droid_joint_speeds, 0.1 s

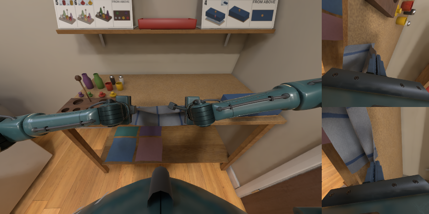R joints 101 37 -116 125 31 -76 15, 505 -125 118, 79 -1 -61, 61 -1 79, 3. L joints 71 46 -83 128 23 -85 173, 504 146 124, 80 1 -60, 60 1 80, 2. Torso joints 295. Base. Head 0 41. Camera 114 0 471, 75 0 -66, 0 -100 0

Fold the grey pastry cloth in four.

[-0.23, -0.05, -0.19, 0.13, -0.66, -0.27, 0.33, 0.95, -0.62, 0.02, 0.15, 0.14, -0.86, -0.01, 0.01, 1.00, 0.005, 0.000, 0.000, 0.00, 0.00, 0.00]
